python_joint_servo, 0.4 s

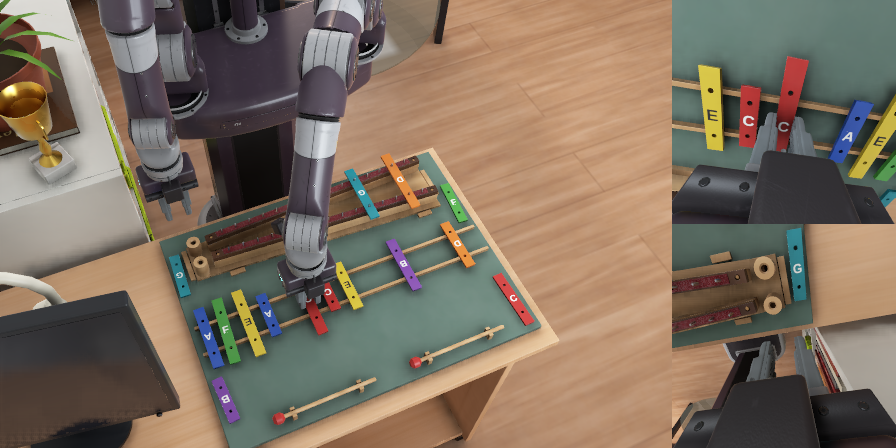R joints 20 0 30 137 0 13 -20, 255 -260 118, 1 0 -100, -1 -100 0, 26. L joints -33 54 19 63 0 44 33, 485 -89 35, 0 0 -100, -1 -100 0, 19. Torso joints 646. Base. Camera 1063 -299 1189, -51 23 -83, 40 92 1
right.servo_j([0.347, 0.004, 0.521, 2.389, 0.005, 0.220, -0.344])
right.gripper.move(0.026)
left.servo_j([-0.578, 0.940, 0.330, 1.092, 0.000, 0.774, 0.568])
left.gripper.move(0.019)
torso.move(0.646)
base.move(0.000, 0.000, 0.000)

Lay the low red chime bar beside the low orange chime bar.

right.servo_j([0.347, 0.002, 0.521, 2.391, 0.005, 0.220, -0.344])
left.servo_j([-0.568, 0.831, 0.335, 1.165, 0.000, 0.804, 0.557])
left.gripper.move(0.000)
